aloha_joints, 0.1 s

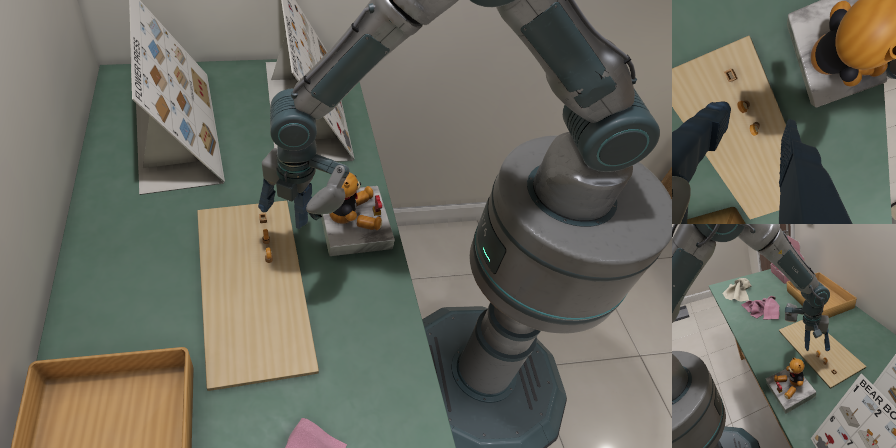R joints -1 39 104 0 39 -59, 566 6 121, -4 0 -100, -86 50 4, 64. Torso joints 249. Base. Camera 585 723 970, -8 -63 -77, -100 6 5
[-0.012, 0.679, 1.815, -0.003, 0.686, -1.030, 0.71, 0.249, 0.000, 0.000, 0.000]

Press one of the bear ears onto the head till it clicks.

[-0.044, 0.786, 1.666, -0.015, 0.735, -1.295, 0.27, 0.249, 0.000, 0.000, 0.000]
